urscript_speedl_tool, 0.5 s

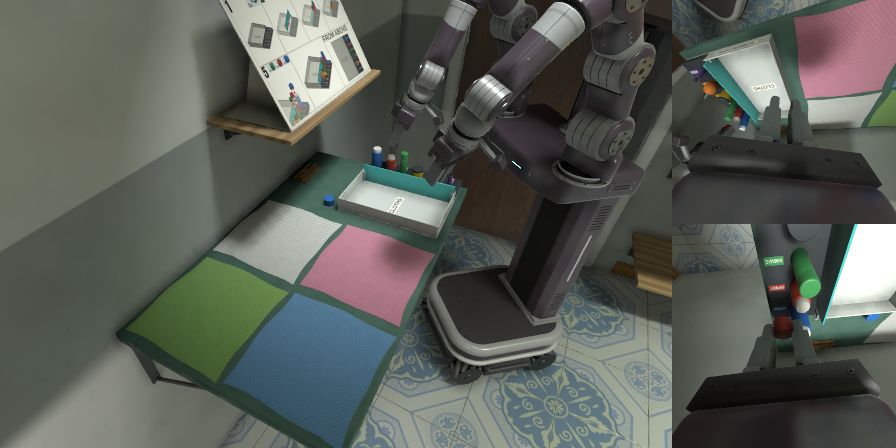R 170 578 1106, -35 93 14, -36 0 -93, 26. L 218 488 755, -22 93 30, -80 1 -60, 15. Base. Camera 704, -1 64 77, 100 1 0

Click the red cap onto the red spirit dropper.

speedl(in_tool([0.015, 0.057, 0.018, 0.07, -0.21, 0.16]), a=5) # right
rq_move(255) # right
speedl(in_tool([0.000, 0.001, 0.000, 0.00, 0.00, 0.00]), a=5) # left
rq_move(214) # left
set_base([0.000, 0.000, 0.000])
